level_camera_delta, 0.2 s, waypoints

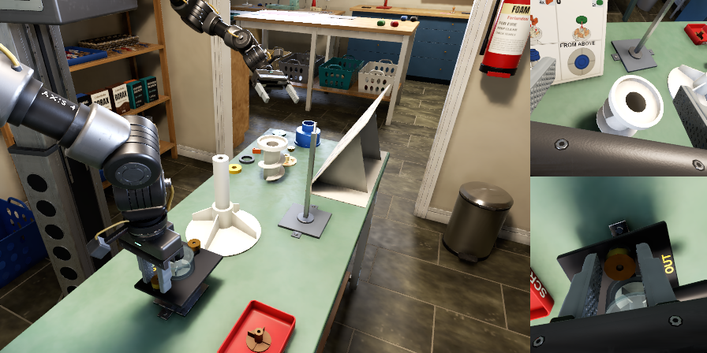R -191 512 480, 0 100 0, -85 0 52, 33. L 62 371 1140, 42 41 -81, -84 -17 -52, 110. Base. Camera 1356, 1 51 86, 100 -2 0

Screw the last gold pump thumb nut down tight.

R504500500500393499500 L500500501 B500500500
